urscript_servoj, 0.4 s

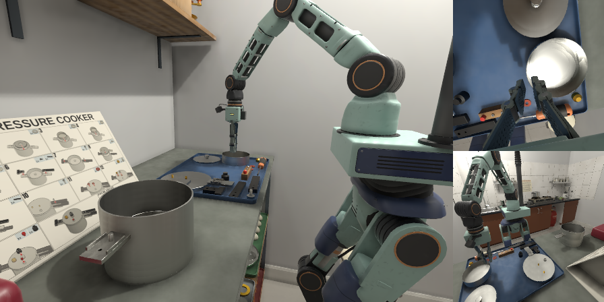R joints 34 44 0 94 1 42 -35, 472 -302 893, 0 0 -100, 0 -100 0, 16. Torso joints 402. Base. Camera 235 719 1124, 25 -94 -23, -97 -26 2
servoj([0.5968, 0.7749, -0.0058, 1.6336, 0.0118, 0.7338, -0.6126])
rq_move(225)
set_torso([0.402])
set_base([0.000, 0.000, 0.0000])

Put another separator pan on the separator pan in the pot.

servoj([0.5929, 0.7969, -0.0065, 1.6310, 0.0115, 0.7130, -0.6087])
